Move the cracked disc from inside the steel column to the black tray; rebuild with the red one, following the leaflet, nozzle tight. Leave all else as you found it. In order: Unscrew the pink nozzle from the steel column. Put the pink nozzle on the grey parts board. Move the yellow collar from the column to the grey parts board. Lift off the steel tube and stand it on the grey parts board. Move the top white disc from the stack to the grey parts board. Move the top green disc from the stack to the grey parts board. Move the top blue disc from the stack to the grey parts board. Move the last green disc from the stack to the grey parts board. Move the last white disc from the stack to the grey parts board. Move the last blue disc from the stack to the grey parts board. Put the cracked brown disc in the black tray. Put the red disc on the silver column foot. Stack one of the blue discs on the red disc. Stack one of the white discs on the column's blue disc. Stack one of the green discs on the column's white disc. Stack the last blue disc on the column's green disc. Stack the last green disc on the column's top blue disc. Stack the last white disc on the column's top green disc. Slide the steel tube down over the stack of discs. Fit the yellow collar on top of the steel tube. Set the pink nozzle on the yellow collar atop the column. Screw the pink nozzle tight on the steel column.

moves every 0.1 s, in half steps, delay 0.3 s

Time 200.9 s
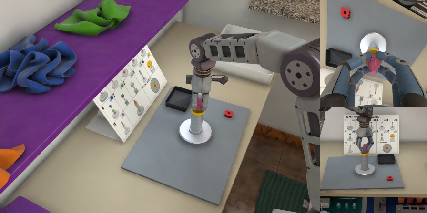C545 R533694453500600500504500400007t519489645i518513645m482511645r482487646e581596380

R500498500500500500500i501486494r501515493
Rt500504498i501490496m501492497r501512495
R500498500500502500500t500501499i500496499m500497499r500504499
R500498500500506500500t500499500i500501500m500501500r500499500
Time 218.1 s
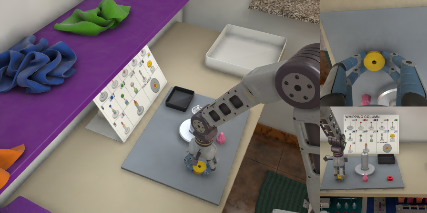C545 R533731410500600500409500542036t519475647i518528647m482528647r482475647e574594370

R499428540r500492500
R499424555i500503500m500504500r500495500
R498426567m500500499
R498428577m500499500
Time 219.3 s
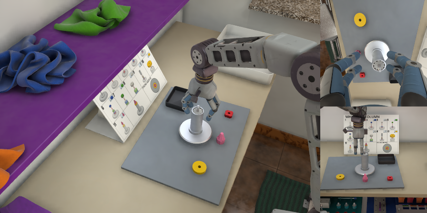C545 R533691446500600500409500543062t519461647i518539647m482539647r482461647e583592373

hold
R500500500
hold
hold
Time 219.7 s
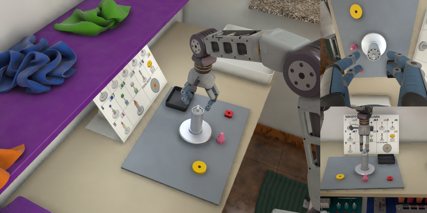C545 R533689453500600500409500542062t519461647i518539647m482539647r482461647e582595379

R501530502t500504500i500496500m500496500r500504500
R501562504t500505500i500495500m500495500r500505500
R501586504t500506500i500495500m500495500r500505500
R501588502t500506500i500495500m500495500r500505500
R502576499t500506500i500495500m500495500r500505500
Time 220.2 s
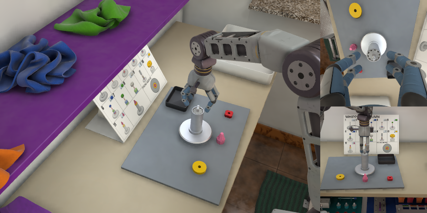C545 R533694453500600500409500542058t519463647i518538647m482538647r482463647e581595379

R502550499t500506500i500494500m500495500r500505500
R500524500t500506500i500494500m500495500r500505500
Rt500507500i500494500m500495500r500505500
Rt500507500i500494500m500495500r500505500
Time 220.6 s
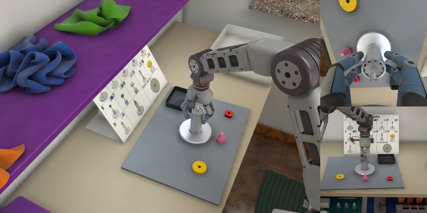C545 R534710454500600500409500542045t519471647i518532647m482532647r482469647e578600385

Rt500502500i500494500m500495500r500505500
Ri500499499m500495500r500505500
Rt499500499m500495500r500505500
Rm500495500r500505500
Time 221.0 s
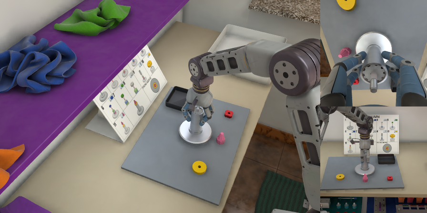C545 R534712454500600500409500542033t519477648i518526647m482526647r482474647e577600386

Ri500499500m500499500r500505500
Rm500499500r500501500
Rt500506498i500493498m500492497r500507497
Rt500511497i500486496m500485495r500513495
R500496500t500514495i500482494m500482493r500517493
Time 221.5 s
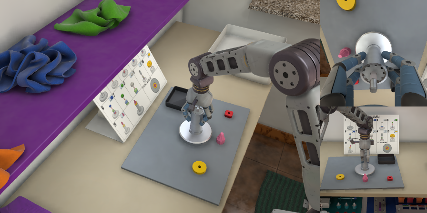C545 R533712454500600500409500542033t518476647i518526647m482522647r482480647e577600386

R500478500t500513496m500483494r500516494
R500454500t500512496
R500430500
R500412500
R498404501
R498406501
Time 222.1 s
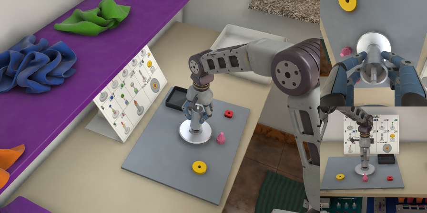C545 R534708454500600500409500542030t519478646i518524646m482520646r482482646e578599385

R498410501
R500410500
R502416499
R504428492
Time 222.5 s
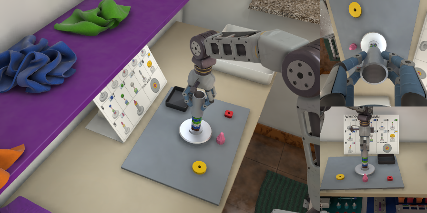C545 R533689454500600500409500542030t519478646i518524646m482519646r482482646e582595379

R510472474
R517518455
R522556448
R522572448
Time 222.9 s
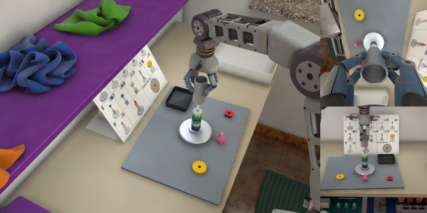C545 R534672453500600500409500543030t519478646i518524646m482519646r482483646e584593375

R521582449
R521582449
R521582449
R520580452m500486495r500514495
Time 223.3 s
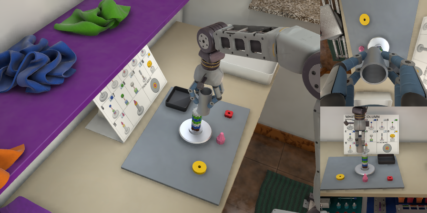C545 R538681443500600500409500542030t519478646i518524646m482519646r482483646e588589369

R518582456
R515582465
R511576475
R506566485
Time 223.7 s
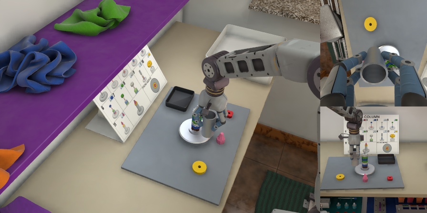C545 R542699433500600500409500542030t519478646i518524646m482519646r482483646e588588366

R502548493
R500532497
R500514500
hold
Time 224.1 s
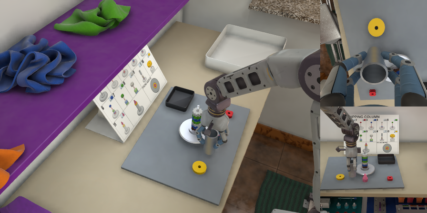C545 R544716427500600500409500542030t519478646i518524646m482519646r482483646e585590370

hold
Rt499509497i501487496m501489496r501510496
Rt500503499i500495499m500496499r500503499
Rt500499500i500501500m500501500r500499500
hold
Ri500501500m500501500
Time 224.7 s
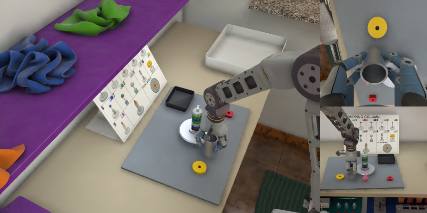C545 R544721427500600500409500542031t519478646i518525646m482519646r482482646e583592372

R500494500t500499500r500499500
R500478500t500497500i500502500m500502500r500497500
R500458500t500493500i500507500m500509500r500491500
R498440504497500500500t499491500i500511500m500514500r500487500
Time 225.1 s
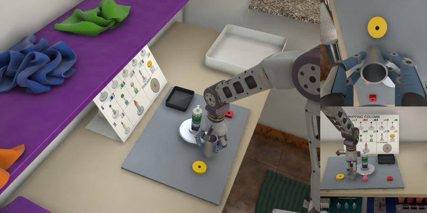C545 R544720427500600500409500542035t519476647i518527647m482521647r482481646e583592372

R496428508494500502500t499490500i500512500m500515500r500486500
R493420516488500505500t499490500i500511500m500512500r500487500
R489420525484500508500t500492500i500508500m500508500r500490500
R484428537478500511500t500495500i500504500
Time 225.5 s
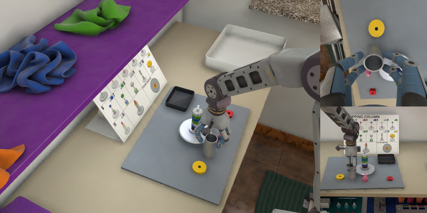C545 R544711427500600499409500542051t519468647i518535647m482532647r482470646e586590369

R481436546472500513500i500501500
R479454551467500514500i500499500
R479468551466500515500r500499500
R478478552467500517500
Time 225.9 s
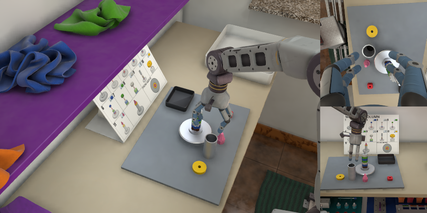C545 R541694433493599486409500543069t518459647i518543647m482541647r482459646e589589369

R478482552467500517500i500499500
R477488550466500515500
R477494547467500514500
R485510535476500512500
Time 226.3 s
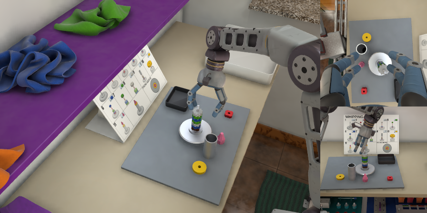C545 R537687443483591464409500542068t518458647i518543647m482541647r482458646e586596384

R494522521486500509500
R496520508
hold
hold
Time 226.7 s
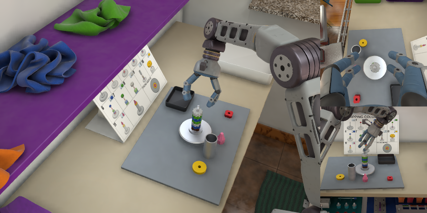C545 R533686451475581446409500542068t518458647i518542647m482541647r482458646e583608400

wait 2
R497532497t500504500i500497500m500497500r500504500
R496560495t500507500i500493500m500493500r500507500
R496562495t500510500i500490500m500490500r500510500
R499540498t500510500i500489500m500489500r500511500
